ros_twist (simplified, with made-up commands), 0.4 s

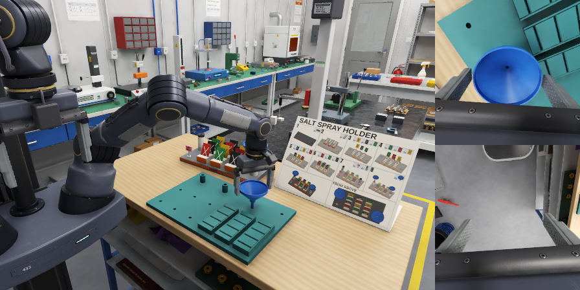R 376 -30 381, 0 0 -100, 0 100 0, 110. L 427 535 96, 0 0 -100, -49 -87 0, 110. Base. Camera 869 -176 601, -60 70 -39, 76 65 0

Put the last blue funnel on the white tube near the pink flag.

right_twist: {linear: {x: 0.000, y: 0.000, z: 0.000}, angular: {x: 0.00, y: 0.00, z: 0.00}}
right_gripper: {position: 0.110}
left_twist: {linear: {x: 0.001, y: -0.001, z: -0.004}, angular: {x: 0.01, y: 0.00, z: 0.00}}
left_gripper: {position: 0.073}
cmd_vel: {linear: {x: 0.000, y: 0.000}, angular: {z: 0.000}}
